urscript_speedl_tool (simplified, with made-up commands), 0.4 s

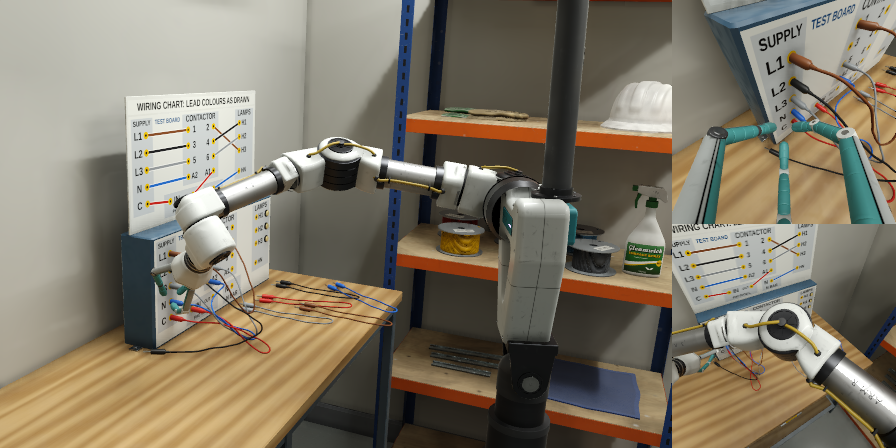R -346 531 1399, -42 63 65, 88 45 13, 27, tips 0 -20 199, 18 10 199, -17 10 199. Base. Camera 1525, 1 24 97, 100 -5 0

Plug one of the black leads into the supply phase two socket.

speedl(in_tool([-0.066, 0.020, 0.048, 0.05, -0.64, 0.30]), a=5)
rq_move(215)
set_thumb([0.000, 0.000, 0.000])
set_index([0.000, 0.000, 0.000])
set_middle([0.000, 0.000, 0.000])
set_base([0.000, 0.000, 0.000])
